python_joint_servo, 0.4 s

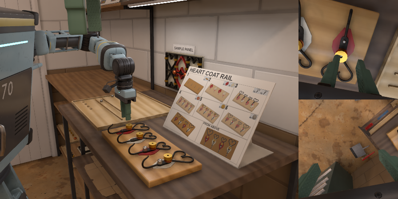R joints 147 57 -101 98 -60 113 -135, 380 -336 457, 0 0 -100, 0 100 0, 110. L joints 105 61 -112 118 82 -73 85, 386 297 86, 1 0 -100, -45 89 0, 31. Torso joints 504. Base. Camera 454 -714 457, 3 96 -29, 100 -4 -2
right.servo_j([2.557, 0.988, -1.763, 1.710, -1.055, 1.971, -2.356])
right.gripper.move(0.110)
left.servo_j([1.830, 1.058, -1.953, 2.057, 1.439, -1.268, 1.483])
left.gripper.move(0.031)
torso.move(0.504)
base.move(0.000, 0.000, 0.000)

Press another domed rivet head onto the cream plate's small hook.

right.servo_j([2.562, 0.989, -1.761, 1.711, -1.055, 1.973, -2.355])
left.servo_j([1.849, 1.345, -1.981, 2.093, 1.413, -1.280, 1.239])
